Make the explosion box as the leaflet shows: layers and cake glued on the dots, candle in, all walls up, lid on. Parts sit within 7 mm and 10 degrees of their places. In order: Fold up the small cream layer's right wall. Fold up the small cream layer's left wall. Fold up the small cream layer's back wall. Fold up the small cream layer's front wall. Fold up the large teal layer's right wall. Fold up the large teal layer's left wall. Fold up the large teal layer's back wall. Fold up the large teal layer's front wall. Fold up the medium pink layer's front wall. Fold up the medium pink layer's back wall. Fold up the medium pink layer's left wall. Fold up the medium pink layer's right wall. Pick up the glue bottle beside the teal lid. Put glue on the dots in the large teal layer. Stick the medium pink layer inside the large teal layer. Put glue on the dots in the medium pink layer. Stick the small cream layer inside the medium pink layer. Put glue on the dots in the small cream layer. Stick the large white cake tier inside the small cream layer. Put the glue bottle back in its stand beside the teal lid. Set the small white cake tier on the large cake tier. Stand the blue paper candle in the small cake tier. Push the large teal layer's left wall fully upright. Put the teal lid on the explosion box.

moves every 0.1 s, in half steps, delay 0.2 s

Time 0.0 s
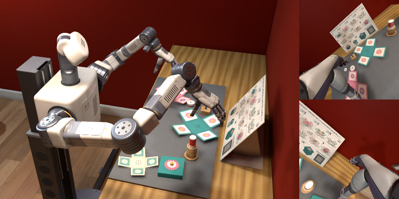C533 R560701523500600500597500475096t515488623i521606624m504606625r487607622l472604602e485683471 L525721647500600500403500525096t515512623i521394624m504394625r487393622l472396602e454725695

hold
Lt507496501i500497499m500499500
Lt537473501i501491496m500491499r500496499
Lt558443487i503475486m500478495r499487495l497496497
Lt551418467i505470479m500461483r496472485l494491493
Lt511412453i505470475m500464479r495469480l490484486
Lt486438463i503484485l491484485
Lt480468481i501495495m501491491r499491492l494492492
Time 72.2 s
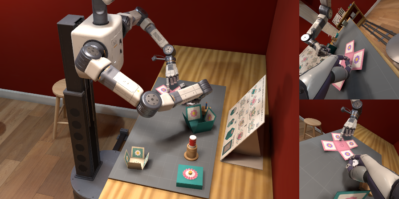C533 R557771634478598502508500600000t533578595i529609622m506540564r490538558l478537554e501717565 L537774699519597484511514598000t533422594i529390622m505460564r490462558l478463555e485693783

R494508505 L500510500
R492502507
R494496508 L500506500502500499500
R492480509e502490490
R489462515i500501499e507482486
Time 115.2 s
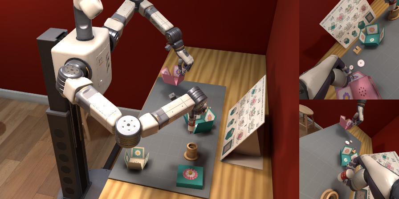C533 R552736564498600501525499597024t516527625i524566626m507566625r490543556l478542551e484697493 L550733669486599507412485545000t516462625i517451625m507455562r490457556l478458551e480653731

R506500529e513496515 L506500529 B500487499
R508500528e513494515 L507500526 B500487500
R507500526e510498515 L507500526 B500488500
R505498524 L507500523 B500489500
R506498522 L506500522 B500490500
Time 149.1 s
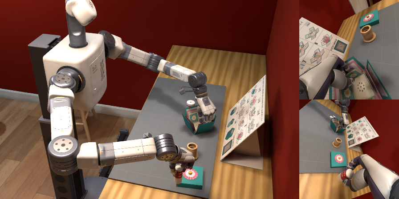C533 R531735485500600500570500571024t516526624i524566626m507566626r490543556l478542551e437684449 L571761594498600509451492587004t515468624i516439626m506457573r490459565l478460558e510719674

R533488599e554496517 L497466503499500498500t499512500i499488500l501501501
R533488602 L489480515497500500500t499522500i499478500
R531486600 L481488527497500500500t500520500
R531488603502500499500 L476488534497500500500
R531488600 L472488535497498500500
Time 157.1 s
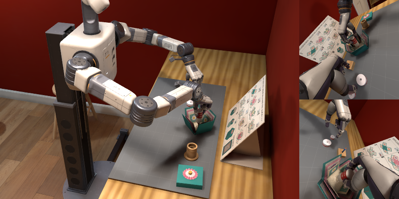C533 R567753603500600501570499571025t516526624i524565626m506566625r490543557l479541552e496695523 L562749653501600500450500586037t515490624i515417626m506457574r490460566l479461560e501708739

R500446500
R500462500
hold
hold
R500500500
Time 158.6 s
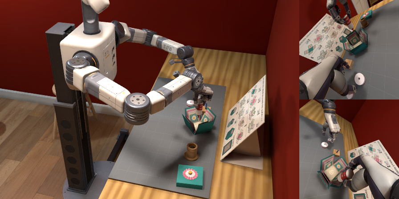C533 R562732585500600501570499571025t516526624i524565626m506566625r490543557l479541552e487685509 L562755653501600500450500586037t515490624i515417626m506457574r490460566l479461560e500710739

R473502396e433498444 L500520500
R473506396e433498450 L500520500
R474508393500500500500e431500454 L501520502
R474516406e440504465 L500516500
R481524426 L500514500498500501500
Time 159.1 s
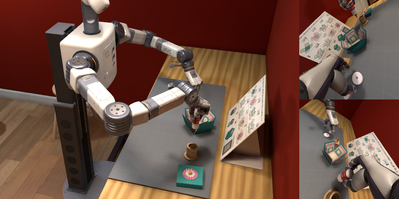C533 R555733558500600502570499571025t515526624i524565626m506566625r490543557l479541552e470685495 L563760654501600500450500586037t515490624i515417626m506457574r490460566l479461560e500712738

R489524454 L500510500
R497512481
hold
hold
hold
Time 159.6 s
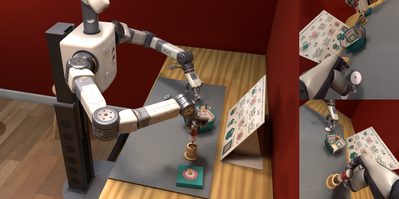C533 R552737547500600502570499571025t515526624i524565626m506566625r490543557l479541552e463687491 L563762654500600499450500586037t515490624i515417626m506457574r490460566l479461560e499713738

L500514500503500500500
L500530500
R500500500 L500540500
L500538500t500494500i501504500
L500530500
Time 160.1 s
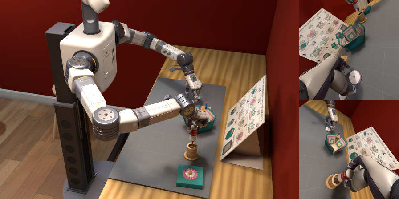C533 R552737547500600502570499571025t515526624i524565626m506566625r490543557l479541552e463687492 L563767654500600501450499586037t515490624i515417626m506457574r490460566l479461560e499714737

L500522500t500494500i500504500
Lt500496500i500505500
Lt500497500i500505500
Lt500497500i500506500
Lt500501500i500502500
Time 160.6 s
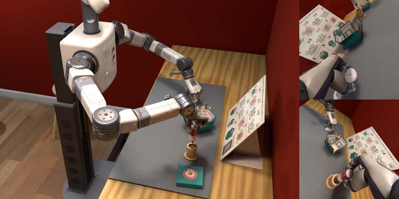C533 R552737547500600502570499571025t515526624i524565626m506566625r490543557l479541552e463687491 L563772654500600501450499586027t515483624i515424626m506457574r490460566l479461560e499716736

Lt500497499i500504499r500500499
L500494500t501492499i501508499m500500497r500500497l500500498
L500486500t501489498i501509498l501500497
L500468500500492500500t501489499i501510499m501500497r500500497
L500446497500480500500m501500497r500500497l501499497
L499424487500472500500t500490499m500500497r500500497
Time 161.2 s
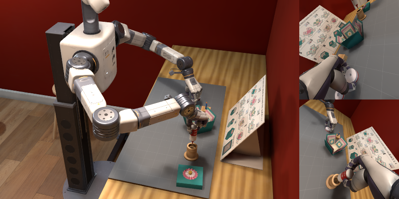C533 R552737547500600502570499571025t515526624i524565626m506566625r490543557l479541552e463687491 L563769654500600501448499585025t515481624i516426625m506457571r490460563l479461557e499715737

L500410473500470500500i501510498m500500497r500500497l500500498
L506410455500468500500m500500497r500500497l500500498
L506422434500468500500
L507440417500470500500m500500497r500499497l500499498
L510458404501470502500
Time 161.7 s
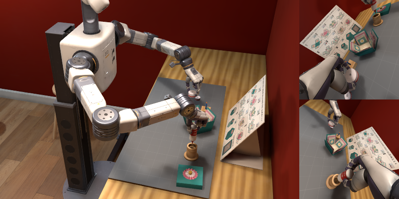C533 R552737547500600502570499571025t515526624i524565626m506566625r490543557l479541552e463687491 L563748645500600500427500568024t515481624i516426625m507457566r490460559l479460554e505715732

L510476396501468502500
L510490393500468500500m500499498r500499499l500499499
L510504393500470500500
L509512394500470500500
L507520407500468500500m500499499r499499499l500499499e525516394
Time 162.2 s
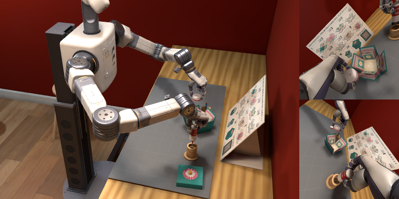C533 R552737547500600502570499571025t515526624i524565626m506566625r490543557l479541552e463687492 L566742619499600500411499546025t515481624i516426625m507456563r490458557l478459552e519723704

L505528427500468500500e513514414
L505526454500476497500
L501514480500488497500
hold
hold
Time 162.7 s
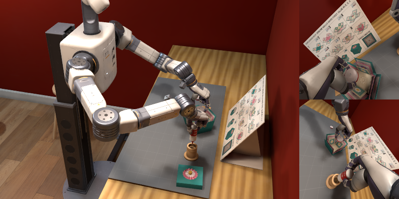C533 R552737547500600502570499571025t515526624i524565626m506566625r490543557l479541552e463687491 L567747602500600500403500525025t515481624i516426625m506455562r490458556l478458551e522726685

L500500500
L500504500
L500524500
L501548502500502503500
L501568502
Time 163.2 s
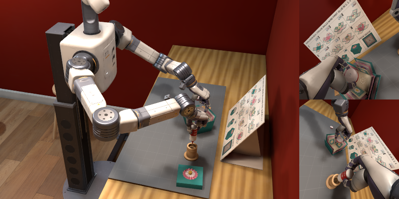C533 R552737547500600502570499571025t515526624i524565626m506566625r490543557l479541552e463687491 L567749603500600500403500525025t515481624i516426625m506455562r490458556l478458551e522727685

L501574502
L498568501
L498554501
L500538500
L500530500
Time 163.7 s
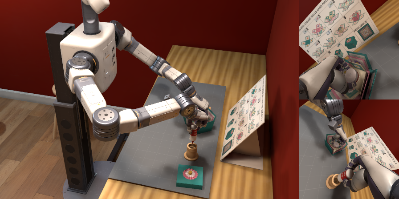C533 R552737547500600502570499571025t515526624i524565626m506566625r490543557l479541552e463687491 L567766603499600500403499526025t515481624i516426625m506455562r490458556l478458551e517732687

L500520500
L499512498t501492499i501507499e500498503
L500506500t500497500i500502500
Lt500501500i500499500
Lt500503500i500497500
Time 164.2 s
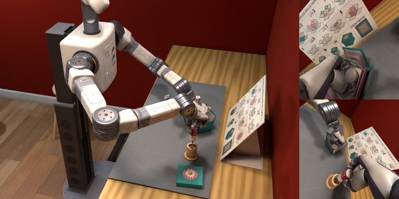C533 R552736547500600502570499571025t515526624i524565626m506566625r490543557l479541552e463687491 L567771603499600500403499526026t515482624i516426626m506455562r490458556l478458551e516733687

Lt500505500i500495500
L500502500t500506500i500494500m500501505r500500503l501502503
Lt500503500i500496500m500502507r500501504l501503504
Lm500501508r500502507l500501504
Lm500500506r500500504l500501502
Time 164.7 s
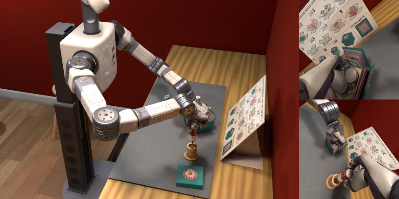C533 R552737547500600502570499571025t515526624i524565626m506566625r490543557l479541552e463687491 L567771603499600500403499526035t515488624i516419626m506456566r490458558l478460553e516733687

Lm500500505r500500504l500500502
Lr500500502
Lr500500502l501500502
Lr500500502
Ll500500502
R500506500 L500492500r500501501l500500502
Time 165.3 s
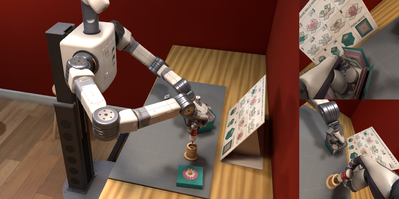C533 R552737547500600502570499571025t515526624i524565626m506566625r490543557l479541552e463687491 L567771603499600500403499526034t515487624i516419626m506457574r490459565l479460557e516733687

R499518498 L500478503502498499500r500501501
R499530498 L500462503
R500536497 L500450500
R500534500 L502442499
R500526500 L500440500
R500516500 L502446514500506500500t500495500i500505500
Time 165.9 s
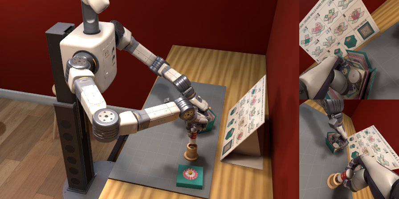C533 R552743547500600502570499571025t515526624i524565626m506566625r490543557l479541552e463690492 L567763603499600501403499525034t515487624i516419626m506457574r490460566l478460559e518731687

L503458540500514500500
L508470570500518500500t500495500i500505500e500478577
L510480594500520500500e489474600
L511488607500520500500t500493499i500507499m500500499r500500498l501500499
L509494611498520501500t500499500i500502500m500500501r500500499l501501500
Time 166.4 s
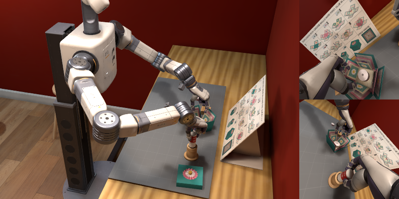C533 R552746547500600502570499571025t515526624i524565626m506566625r490543557l479541552e463691492 L568751613500600501406500534027t515483624i516424626m506457574r490460566l478460559e519725700

L509498611498522501500i500499500r501500500
L512500611500522500500r500500501
L512506609500520500500l500500501
L512512611500520500500
L512520609500520500500
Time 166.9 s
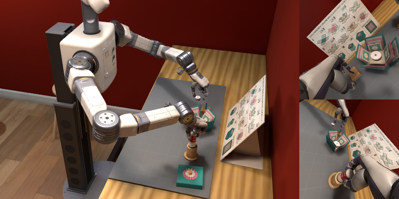C533 R552746547500600502570499571025t515526624i524565626m506566625r490543557l479541552e463691492 L571750641500600501414500551025t515481624i516425625m506457575r490460566l479461559e509717727

L511532604500520500500
L507546584500520500500
L505554554499520498500
L502546527500516500500
L502524511500508500500
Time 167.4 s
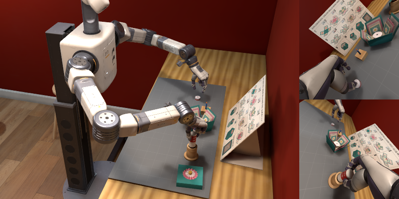C533 R552746547500600502570499571025t515526624i524565626m506566625r490543557l479541552e463691492 L574758666500600501425500566025t515481624i516425625m506457575r490460566l479461560e498709741

L501506502
hold
hold
R501500502
R501502502
R501508502
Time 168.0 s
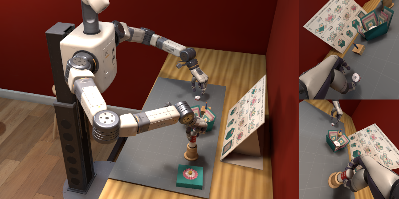C533 R552746547500600502570499571025t515526624i524565626m506566625r490543557l479541552e463691492 L574763669500600500428500570025t515481624i516425625m506457575r490460566l479461560e497709741

R500516500
R500520500
R500520500
R500516500
R500512500t500506499i499496498
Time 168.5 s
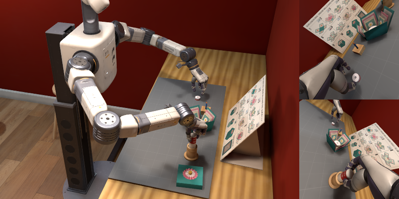C533 R552749547500600502570499571025t515526624i524565626m506566625r490543557l479541552e464692493 L574763668500600500428500570025t515481624i516425625m506457575r490460566l479461560e497709741

Rt500502500i500499500m500499500
Rt500499500i500501500m500501500
Rt500497500i500504500m500504500
Rt500495500i500505500m500505500
Rt500494500i500508500m500507500r500500503l500500502
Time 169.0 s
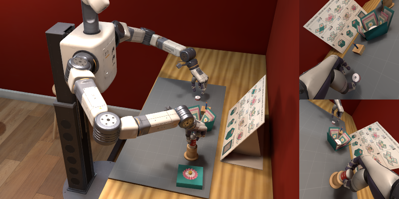C533 R552751547500600502570499571027t515524624i524566626m506567626r490543557l479541552e464693493 L574763668500600500428500570025t515481624i516425625m506457575r490460566l479461560e497709741

Rt500497500i500506500r500498506l500499503
Ri500503500r500499504
Rr500500503l501498504
Rr500500502
Rl501499503
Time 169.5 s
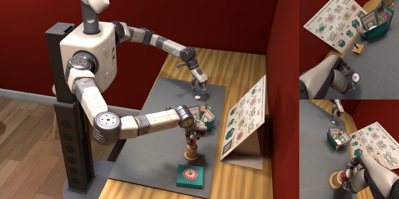C533 R552751547500600502570499571040t515519624i524574626m506574626r490541562l478540555e464693493 L574763668500600500428500570025t515481624i516425625m506457575r490460566l479461560e497709741

Rr500500502l500500502
Rr500500502l500500502
hold
R500496500r500499501 L500508500
R499486498 L501524502498502501500
R499474498 L501536502
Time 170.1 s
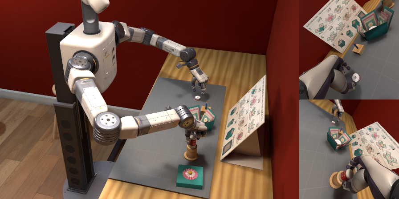C533 R552751547500600502570499571040t515519624i524574626m506574626r490541565l479539559e464693493 L574763668501600500428500570025t515481624i516425625m506457575r490460566l479461560e497709741

R500462500e498478494 L501540502
R495452504 L500534500t500495500i500505500
R489444509 L500526500
R483440514 L500516500t500495500
R482440516 L500508500t500495500i500505500
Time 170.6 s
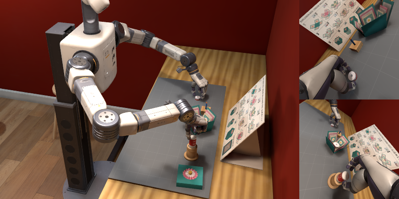C533 R551740548500600502570499571040t515519624i524574626m506574626r490541566l479539559e463688491 L574772669500600500429500571020t515478624i516428625m506457575r490460566l479461560e497713740

R486452512 Li500505500
R492476507501500502500 Lt500496500i500505500
Lt500499499i500502499
Lt500494498i500505498m500500498r500500499l500500499
Lt501490497i501509497m500500497r500500497l501500497
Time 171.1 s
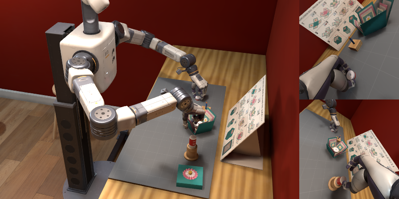C533 R548731550500600502570499571040t515519624i524574626m506574626r490541566l479539559e462685490 L574773669500600500429500570014t515474625i516432626m507457575r490460566l479461560e497713740

L500498500i501509498m500500497
L500490500m500500497r500500497l501499497
L500478500500502500500m500500497r500500497l501500497
L500454497500514500500m500500497
L501434492500526500500m500500497r500500497l500500498
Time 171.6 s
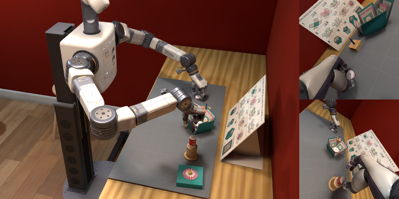C533 R548731550500600502570499571040t515519624i524574626m506574626r490541566l479539559e462685490 L574771669500600500429500571013t515473624i515433625m507457570r490460562l479460556e497712740

L499416474500532500500
L495410454501534502500m500500497r500499497l500500498
L494416431500534500500e548490469
L493434416500534500500i501509498m500500497r500499498l500499498
L490454403500534500500
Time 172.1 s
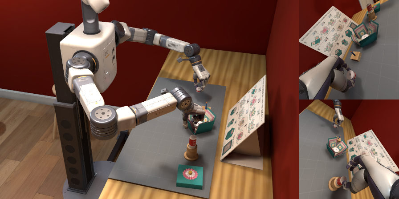C533 R548731550500600502570499571040t515519624i524574626m506574626r490541566l479539559e462685490 L574751660500600500450500587013t515473624i515433625m507456566r490460558l479461553e504708737

L488468394498534501500m500499498r500499498
L488482391500532503500
L489490390500532500500m500499499r499499499l500499499
L488500389500532500500
L488504389500532500500
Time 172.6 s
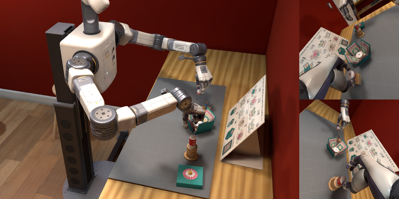C533 R548731550500600502570499571040t515519624i524574626m506574626r490541566l479539559e462685490 L571743633499600500478500598013t515473624i515433625m507455563r490458556l478459551e518712719

L487510390500534500500r500498499
L489516396499534498500
L491524413499534498500
L493528437500530500500
L497518466500518500500
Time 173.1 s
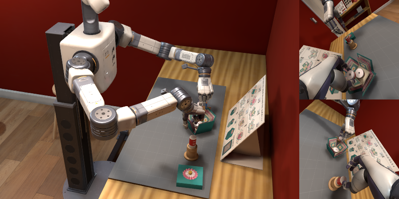C533 R548731550500600502570499571040t515519624i524574626m506574626r490541566l479539559e462685490 L568746606499600500508500600013t515473624i515433625m507455563r490457556l478459551e527715695

L498506489
hold
L498500501497500500500
hold
L500500500500500500500
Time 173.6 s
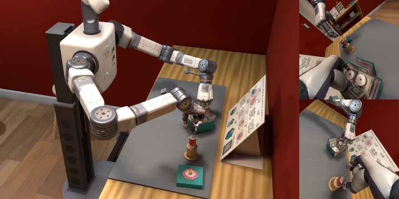C533 R548731550500600502570499571040t515519624i524574626m506574626r490541566l479539559e462685490 L567749602499600500517500599013t515473624i515433625m507455563r490457555l478459551e528715690

L501508502500500500500
L501522502497500500500
L501542502496500501500
L503560503
L500566503
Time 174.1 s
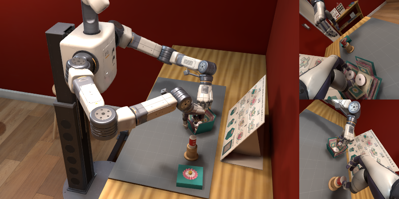C533 R548731550500600502570499571040t515519624i524574626m506574626r490541566l479539559e462685490 L567753602499600498517502599013t515473624i515433625m507455563r490457555l478459551e527717691

L500556503e492514499
L501540502
L501526502
L497518500
hold
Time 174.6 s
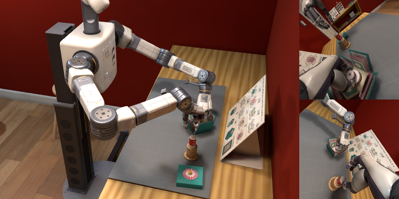C533 R548731550500600502570499571040t515519624i524574626m506574626r490541566l479539559e462685490 L567766603499600498517502599013t515473624i515433625m507455563r490457555l478459551e525721690

hold
hold
L503498500
hold
hold
L499502498t500494499i501507498
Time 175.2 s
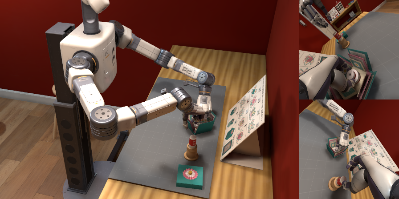C533 R548731550500600502570499571040t515519624i524574626m506574626r490541566l479539559e462685490 L567766603499600498517502599013t515473624i515433625m507455563r490457555l478459551e524721690

Lt500498500i500502500
Lt500501500i500499500
Lt500503500i500496500
Lt500504500i500496500
hold
